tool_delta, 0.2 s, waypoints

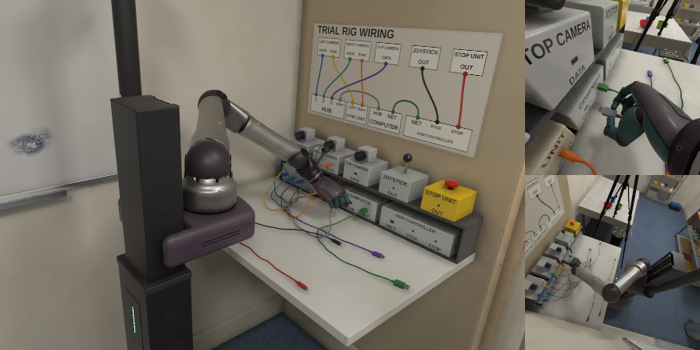R 305 630 1342, 40 86 31, 62 0 -79, 5, tips 17 31 107, 19 58 109, 7 45 63, -10 43 55, -22 42 51. Base. Camera 683, 1 36 93, 100 -4 0

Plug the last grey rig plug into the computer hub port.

R510499523501501499495t500506495i503485490m500501499r500500500l500500500 B500500500
